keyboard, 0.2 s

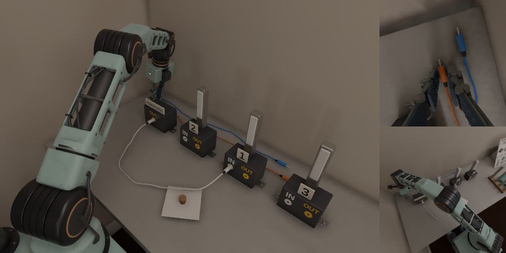R -136 614 967, -16 98 14, 68 1 73, 18. Camera 643, 1 62 79, 100 -1 0

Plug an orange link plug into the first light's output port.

> f5
